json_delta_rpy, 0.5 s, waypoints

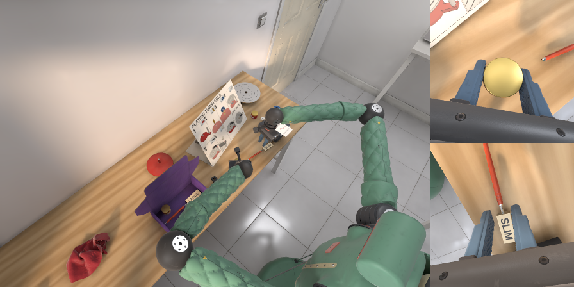R 705 -327 100, 2 12 -99, 98 -19 0, 24. L 731 -142 71, 44 -44 -78, -71 -71 0, 42. Base. Camera 385 471 1249, 36 -43 -82, -73 -68 4

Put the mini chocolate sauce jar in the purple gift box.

{"right": {"position": {"x": 0.1, "y": 1.3, "z": 1.0}, "rotation": {"roll": -0.1, "pitch": 0.0, "yaw": 0.0}}, "left": {"position": {"x": 30.1, "y": 185.4, "z": 36.7}, "rotation": {"roll": 0.1, "pitch": -0.2, "yaw": 19.9}, "grip": 0.29}, "base": {"forward": 0.0, "left": -0.1, "turn_left": -0.1}}
